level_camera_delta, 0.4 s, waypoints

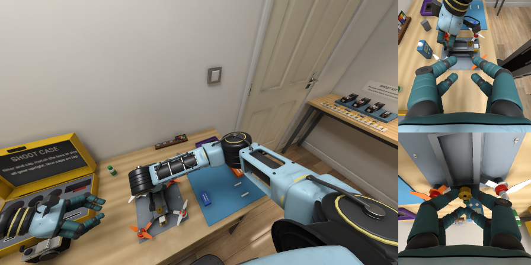R -197 574 284, -12 91 39, -95 0 -30, 17, tips 18 -16 131, 19 18 131, -19 5 127, -19 -7 128. L -318 466 144, 72 62 32, 41 0 -91, 26, tips 19 21 131, 19 -21 131, -19 -21 131, -19 21 131. Base. Camera 1455, 0 67 75, 100 0 0

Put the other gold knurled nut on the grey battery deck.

R508501500500567500485t500513495i500479491m500491496r500509496 L500500500500500500499t500500500i500500500m500499500r500501500 B500500500
